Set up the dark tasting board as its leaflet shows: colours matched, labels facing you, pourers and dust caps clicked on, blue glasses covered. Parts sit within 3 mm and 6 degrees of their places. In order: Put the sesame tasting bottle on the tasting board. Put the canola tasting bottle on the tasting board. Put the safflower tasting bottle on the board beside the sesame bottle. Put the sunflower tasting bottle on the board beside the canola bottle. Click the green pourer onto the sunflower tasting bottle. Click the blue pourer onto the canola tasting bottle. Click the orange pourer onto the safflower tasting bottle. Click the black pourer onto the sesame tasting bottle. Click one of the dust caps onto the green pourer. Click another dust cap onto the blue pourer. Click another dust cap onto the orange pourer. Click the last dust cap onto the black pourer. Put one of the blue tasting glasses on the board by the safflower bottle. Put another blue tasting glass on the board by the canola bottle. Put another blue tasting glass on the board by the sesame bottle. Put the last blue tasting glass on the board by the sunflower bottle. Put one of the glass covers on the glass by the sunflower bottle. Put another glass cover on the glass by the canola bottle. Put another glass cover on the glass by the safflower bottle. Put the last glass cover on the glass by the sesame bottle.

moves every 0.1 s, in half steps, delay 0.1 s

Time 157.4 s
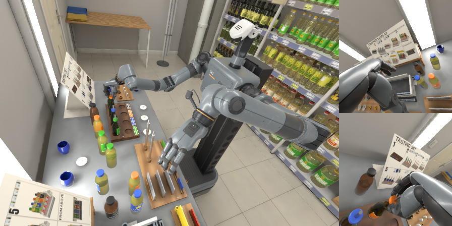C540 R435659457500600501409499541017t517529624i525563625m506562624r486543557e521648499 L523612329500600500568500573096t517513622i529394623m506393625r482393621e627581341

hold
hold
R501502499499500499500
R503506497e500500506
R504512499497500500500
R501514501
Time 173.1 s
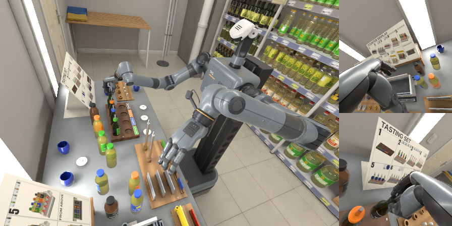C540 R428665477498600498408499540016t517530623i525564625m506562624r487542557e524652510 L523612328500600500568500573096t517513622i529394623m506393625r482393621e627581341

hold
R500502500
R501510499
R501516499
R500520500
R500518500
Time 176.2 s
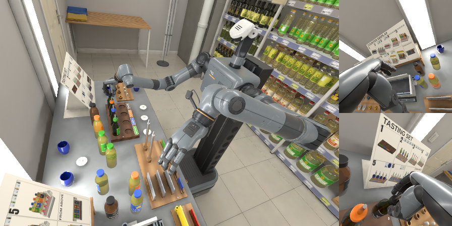C540 R428669476498600498408499540030t516523623i526570625m506570625r487542560e524653510 L523612328500600500568500573096t517513622i529394623m506393625r482393621e627581341

Rr500499505
hold
Rr500499503
hold
hold
R501492501r500500501
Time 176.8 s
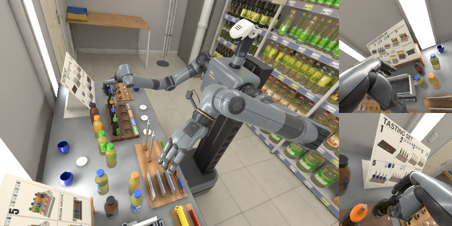C540 R428669476498600498408499540031t516523623i526570625m506571625r487540566e524653510 L523612328500600500568500573096t517513622i529394623m506393625r482393621e627581341

R501482501t500503500i500497500m500497500
R500466500t501503500i500498500m500498500
R500450503t501509499i500495499m500496499r500500498
R506436514500496500500t500501500i500499500m500499500r500500499
R511432528500492500500t500507499i500496499m500496499r500500499
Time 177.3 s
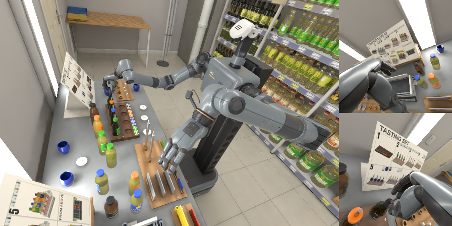C540 R428660477498600498408499540022t517528623i525567624m506568624r487540566e523651510 L523612328500600500568500573096t517513622i529394623m506393625r482393621e627581341

R520448551501488499500t500497500i500501500m500500501r500500501
R527474566501484499500
R531508579501480499500t500496501e531528565
R533536583501480499500
R531554585503480497500
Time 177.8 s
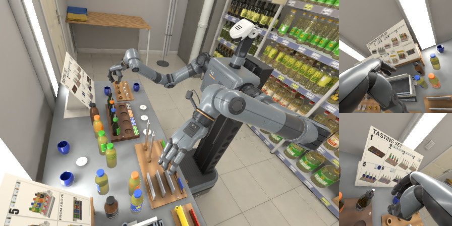C540 R436655495498600499403499525024t517526624i525567624m506567625r487540566e528655524 L523612328500600500568500573096t517513622i529394623m506393625r482393621e627581341

R530558580501480499500m500500499
R529562576501480499500
R530568575501480499500
R527574569501482499500
R524578564501486499500
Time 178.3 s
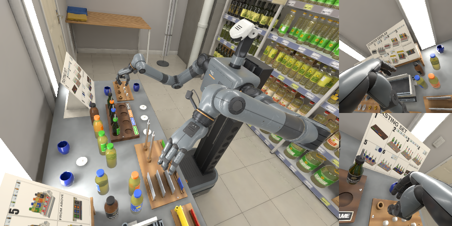C540 R443670514499600500400499508024t517526624i525567624m506567624r487540566e542662536 L523612328500600500568500573096t517513622i529394623m506393625r482393621e627581341

R519580552500488497500
R514576540500490500500
R510562524500494500500
R506540511
R503520503
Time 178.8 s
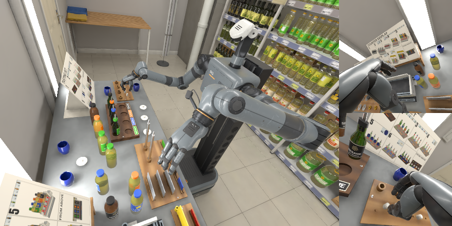C540 R447690525500600501400500499024t517526624i525567624m506567624r487540566e555666543 L523612329500600500568500573096t517513622i529394623m506393625r482393621e627581341

hold
hold
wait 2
R500504500
R500510503
R501518504
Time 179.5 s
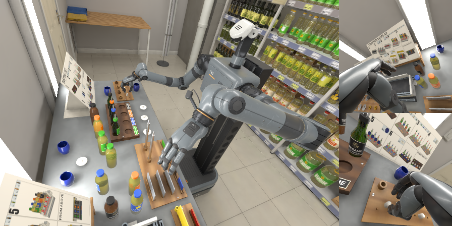C540 R447691525500600501400500499024t517526624i525567624m506567624r487540566e556666543 L523612329500600500568500573096t517513622i529394623m506393625r482393621e627581341

R501522501
R500522500
R500520500
R501518501
R501514501t500504500i500499501m500498501
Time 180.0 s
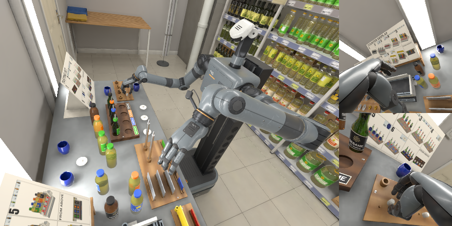C540 R447696526500600501400500499024t517526624i525567624m506567624r487540566e557667542 L523612329500600500568500573096t517513622i529394623m506393625r482393621e627581341

R500508500t500506500i500497501m500496501
R500504500i500496500m500495500
Rt500505500i499493500m500494500
Rt500505500i499493500m500494500
Rt500505500m500495500
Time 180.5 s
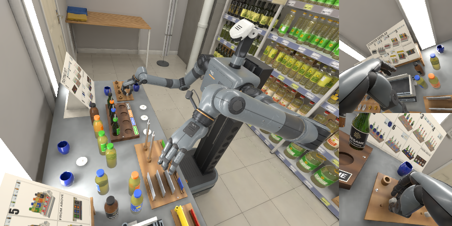C540 R447698526500600501400500499012t517533624i525562625m506561625r487540566e558667542 L523612329500600500568500573096t517513622i529394623m506393625r482393621e627581341

Rt500505500i499493500m500494500
Rt500504499i500496499m500498499
Rt501511496i499493497m500495497r500500498
Rt502519493i499491496m500492496r500500497
Rt503521492i499490496m500491496
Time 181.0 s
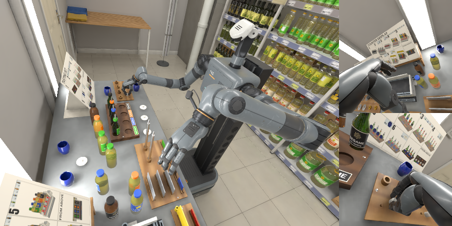C540 R447698526500600501400500499007t517534624i524558625m506558625r487540566e558667542 L523612328500600500568500573096t517513622i529394623m506393625r482393621e627581341

Ri499489496m500491496r500500497
Rr500500497
Ri499488496
R501490499r500500497
R500478494
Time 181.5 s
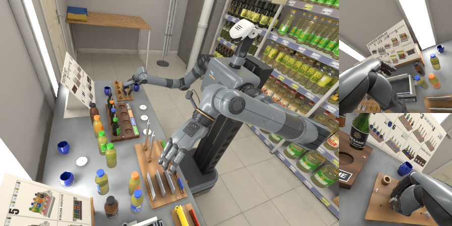C540 R447698526500600501400500499005t517536623i525558625m506557625r487540561e558667542 L523612329500600500568500573096t517513622i529394623m506393625r482393621e627581341

R501462479500498500500
R501450459r500501498
R501442439
R503436424500498500500
R503434418r500501499
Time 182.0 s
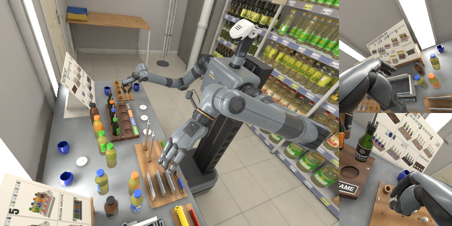C540 R448686516500600501400500498005t517536623i524558625m506557625r487541558e552667539 L523612329500600500568500573096t517513622i529394623m506393625r482393621e627581341

R504438417499498499500
R504440414
R504442411500496500500
R504444411
R504444411e453482459
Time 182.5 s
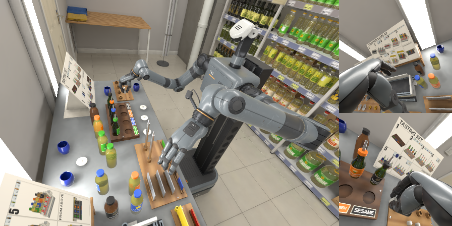C540 R449671494500600500400500496005t517536623i524558625m506557625r487542557e544665530 L523612329500600500568500573096t517513622i529394623m506393625r482393621e627581341

R502446409499498499500
R502448409499496499500
R504450408
R504450408500498500500
R504456405
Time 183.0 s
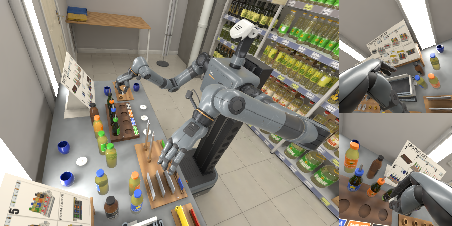C540 R450657470501600500400501494005t517536623i524558625m506557625r487542557e532659517 L523612329500600500568500573096t517513622i529394623m506393625r482393621e627581341

R504462402500496500500
R504468400
R504474400499498501500
R504484400499498501500e481466445
R504494400499496501500e477460460
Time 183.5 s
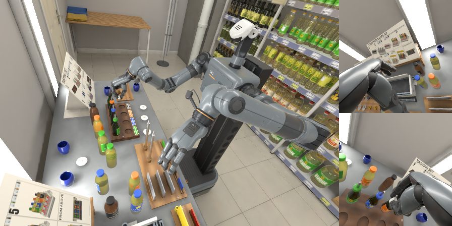C540 R451646440501600500400501491005t517536623i524558625m506557625r487542557e523648497 L523612328500600500568500573096t517513622i529394623m506393625r482393621e627581341

R504504408e479460470
R504512422e480464477
R501518448e490480484
R500516475e499494493
R501510490e503502497
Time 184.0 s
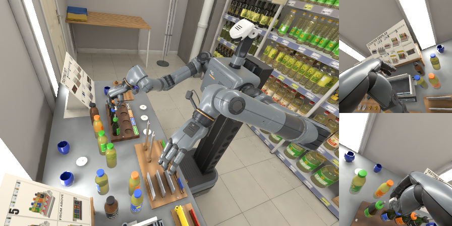C540 R451648420500600500401500490005t517536623i524558625m506557625r487542557e519641491 L523612328500600500568500573096t517513622i529394623m506393625r482393621e627581341

hold
hold
hold
R501504499
R504508496
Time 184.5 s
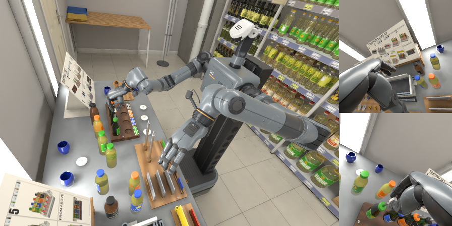C540 R452649419500600500401500490005t517536623i524558625m506557625r487542557e519641491 L523612328500600500568500573096t517513622i529394623m506393625r482393621e627581341

R501512496
R499514499
R499516501
R499514501
R496510501
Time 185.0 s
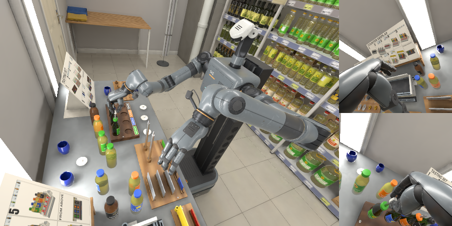C540 R452653418500600500401500490005t517536623i524558625m506557625r487542557e520643491 L523612328500600500568500573096t517513622i529394623m506393625r482393621e627581341

R494510503
R496510504
R497510503
hold
hold
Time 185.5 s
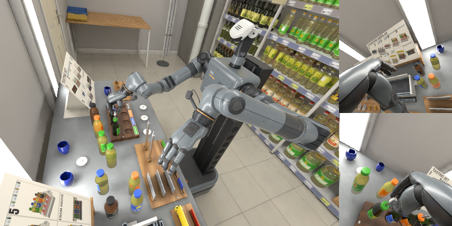C540 R451656419500600500401500490005t517536623i524558625m506557625r487542557e520643492 L523612328500600500568500573096t517513622i529394623m506393625r482393621e627581341

hold
R503504500
R503508500
R501514499
R501518499
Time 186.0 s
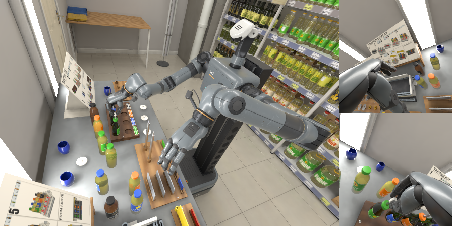C540 R451657419500600500401500489005t517536623i524558625m506557625r487542557e521644492 L523612328500600500568500573096t517513622i529394623m506393625r482393621e627581341

R500518500
R500520500
R499520501
R499518501
R499508501
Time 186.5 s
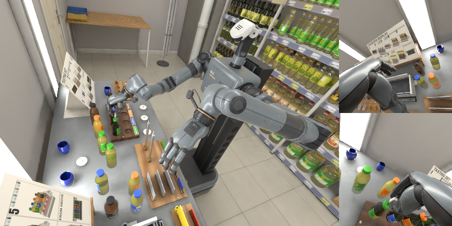C540 R451658419499600499401499489005t517536623i524558625m506557624r487542557e521645492 L523612329500600500568500573096t517513622i529394623m506393625r482393621e627581341

R499496501
R497490500
R500488500
R503488500
hold
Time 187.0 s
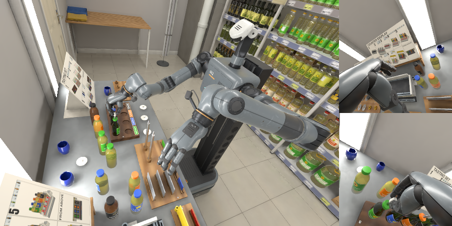C540 R451656419500600500401500490005t517536623i524558625m506557625r487542557e521644492 L523612328500600500568500573096t517513622i529394623m506393625r482393621e627581341

hold
hold
R499504501
R499508501
R501510501
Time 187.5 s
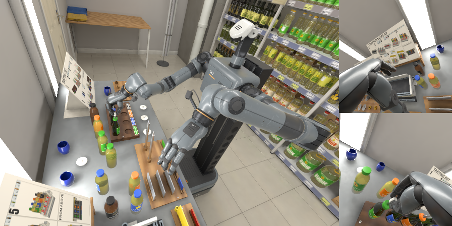C540 R451657419500600500401500489005t517536623i524558625m506557625r487542557e521644492 L523612328500600500568500573096t517513622i529394623m506393625r482393621e627581341

R501508501t502514495i499490496m500494497r500501499
Rt501505499i500497499m500498499r500500499
Rt500499500i500501500m500501500r500499500
Rt500499500i500502500r500499501
Rt500499500i500502500m500502500
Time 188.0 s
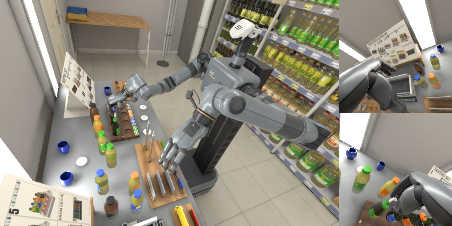C540 R451658419500600499401500490008t517534624i525560625m506558625r487542557e521644492 L523612329500600500568500573096t517513622i529394623m506393625r482393621e627581341

Rt500498500i500502500m500503500
Rt500495500i501506500m500506500r500500501
Rt500493500m500507500r500499505
Rt500496500i500504500m500504500r500499505
Ri500501500r500499506
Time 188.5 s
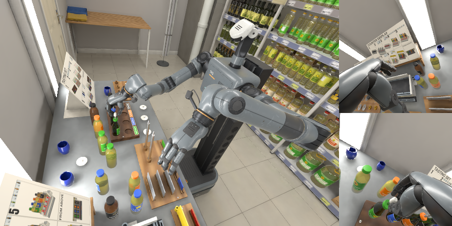C540 R451658419500600500401500490020t517529624i525566625m506565625r487541560e521645492 L523612328500600500568500573096t517513622i529394623m506393625r482393621e627581341

Rr500500505
Ri500499499r500500504
hold
hold
hold
R500492500
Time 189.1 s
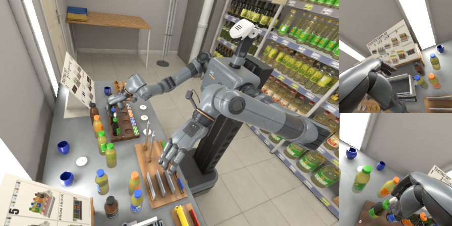C540 R451658419500600500401500490021t517528624i525565624m506565625r487541566e521645492 L523612328500600500568500573096t517513622i529394623m506393625r482393621e627581341

R500482500t500499500i500502500m500502500
R500462500
R501444504500498500500
R500438520501492499500t500499500
R497440540500488500500
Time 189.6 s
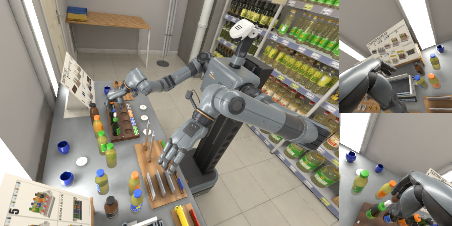C540 R451649419500600500401500488023t517527624i525567624m506567625r487541566e520642491 L523612328500600500568500573096t517513622i529394623m506393625r482393621e627581341

R495448562500482500500e483496545
R493454581500476500500
R492460591501474499500
R493468592501472499500
R493482595500470500500
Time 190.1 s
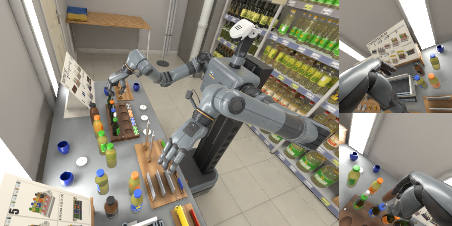C540 R449636439500600500405500469024t517527624i525567624m506567625r487541566e516641503 L523612329500600500568500573096t517513622i529394623m506393625r482393621e627581341

R493500598500470500500
R492514602501470499500
R490522600501470499500
R490532598501470499500
R492538596500472500500
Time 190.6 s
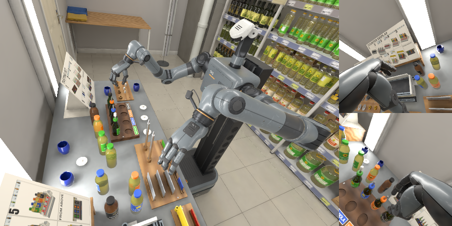C540 R447639468500600501419500441024t517527624i525567624m506567625r487541566e521647525 L523612329500600500568500573096t517513622i529394623m506393625r482393621e627581341

R492540593500472500500
R493542595501472499500
R492544593500472497500
R492546593499472499500
R492548593500472500500
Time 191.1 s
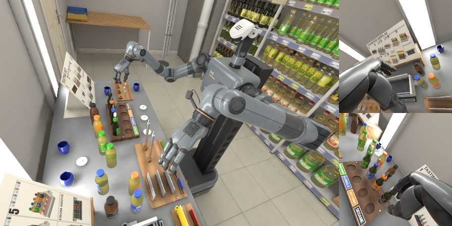C540 R445651494500600500438500422024t517527624i525567624m506567625r487541566e528650539 L523612329500600500568500573096t517513622i529394623m506393625r482393621e627581341

R493548592501474501500
R492550591500474500500
R493556586501474499500
R493562578501476499500
R495572574500478500500
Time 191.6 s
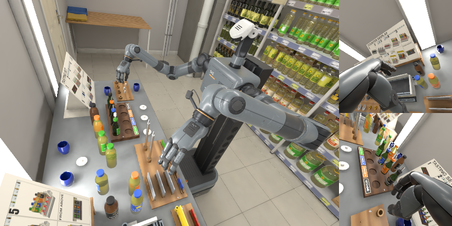C540 R443666517500600500459500409024t517527624i525567624m506567625r487541566e532648547 L523612329500600500568500573096t517513622i529394623m506393625r482393621e627581341

R493572572500480500500
R493570569501480501500
R495566559501482501500
R496566544501486501500
R497554525
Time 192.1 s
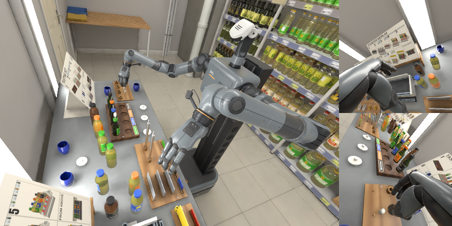C540 R442683533500600500474500403024t517527624i525567624m506567625r487541566e531646549 L523612329500600500568500573096t517513622i529394623m506393625r482393621e627581341

R499540510501498499500
R501520501
hold
hold
R500504500500500503500
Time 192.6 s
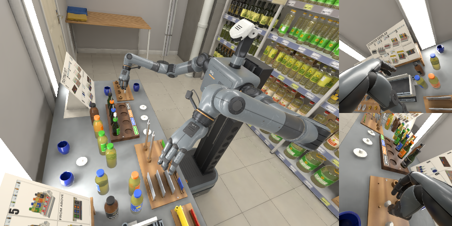C540 R441690535500600501476501403024t517527624i525567624m506567625r487541566e530646548 L523612328500600500568500573096t517513622i529394623m506393625r482393621e627581341

R500512500
R500518500
R500522500
R500524500
R500524500
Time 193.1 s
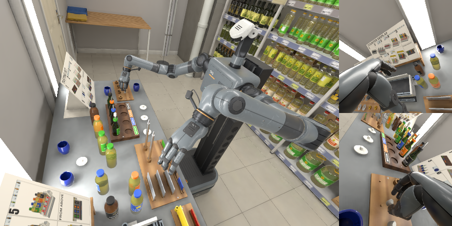C540 R441695535499600500476500403024t517527624i525567624m506567625r487541566e531646548 L523612329500600500568500573096t517513622i529394623m506393625r482393621e627581341

R500518500
R500512500t500504500i500498500m500497500
R500508500t500506500i500496500m500495500
Rm500495500
Rt500505500i500496500m500495500
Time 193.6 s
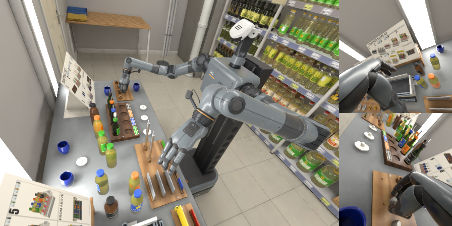C540 R441699535499600500476500403017t517530624i525564624m506564625r487541566e530647547 L523612329500600500568500573096t517513622i529394623m506393625r482393621e627581341

Rt500505500i500496500m500495500
Rt500505500i500496500m500495500
Rt500505500i500496500m500495500
Rt500502499i500500499m500499499
Rt501509497i500497499m500496498r500500499
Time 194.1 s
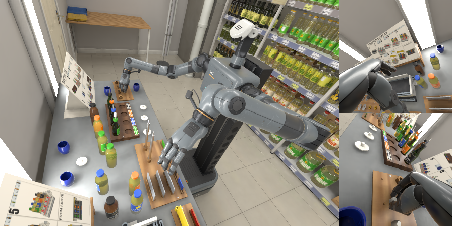C540 R441699535499600500476500403008t517535624i525560625m506558625r487541566e530647547 L523612328500600500568500573096t517513622i529394623m506393625r482393621e627581341

R500502500t502516494i500494498m500493496r500500497
Rt502520492i499491497m500491495
Rt502518493i499490497r500500497
Rm500491496r500500497
R500498500
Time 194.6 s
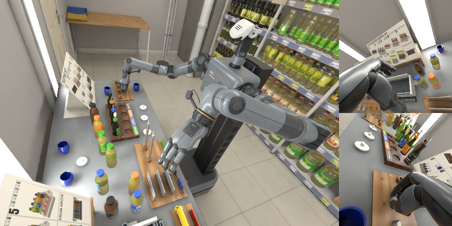C540 R441699535499600501476500403005t517538623i525561624m506558624r487541563e530647547 L523612329500600500568500573096t517513622i529394623m506393625r482393621e627581341

R500490497r500500497
R501478493
R501460479i499490496r500500497
R503446460
R503436441
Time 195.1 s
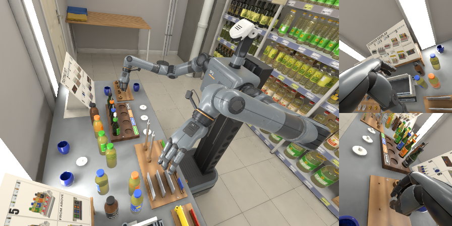C540 R441692532499600501476500403005t517537623i525560624m506557624r487541559e531647547 L523612329500600500568500573096t517513622i529394623m506393625r482393621e627581341

R503434426r500501498
R503432418
R503434415
R501434414r500502499
R503438412
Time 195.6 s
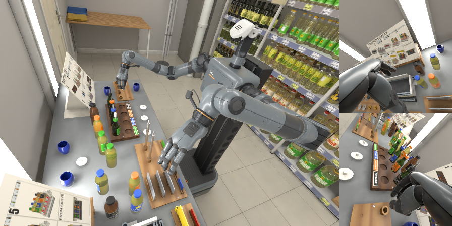C540 R442674511499600501476501403005t517537623i525560624m506557624r487542557e530648544 L523612329500600500568500573096t517513622i529394623m506393625r482393621e627581341

R503440412
R503442412e473494459
R502442409
R502444407499500499500
R502446407
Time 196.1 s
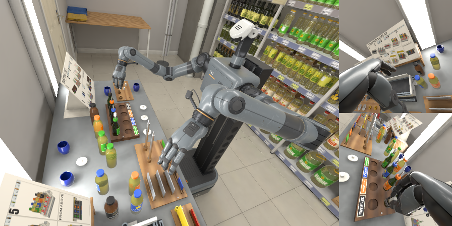C540 R442658487499600501476500403005t517537623i525560624m506557624r486543556e523646535 L523612329500600500568500573096t517513622i529394623m506393625r482393621e627581341

R502450407
R502456404
R501464402
R502476398
R502490398
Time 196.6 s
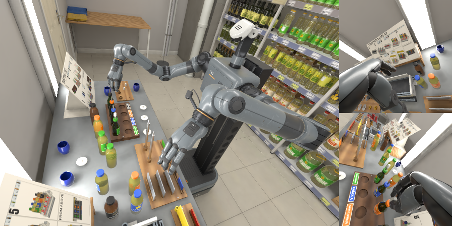C540 R443646458500600500476500403005t517537623i525560624m506557624r486543556e514639519 L523612329500600500568500573096t517513622i529394623m506393625r482393621e627581341

R502504407
R503514421
R501518448
R501518473
R501510490
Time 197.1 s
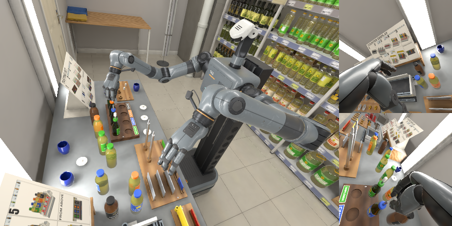C540 R444649440500600500476500403005t517538623i525560624m506557624r486543556e513638509 L523612328500600500568500573096t517513622i529394623m506393625r482393621e627581341

hold
hold
R500500500
R500502500
R503504503
R503508506
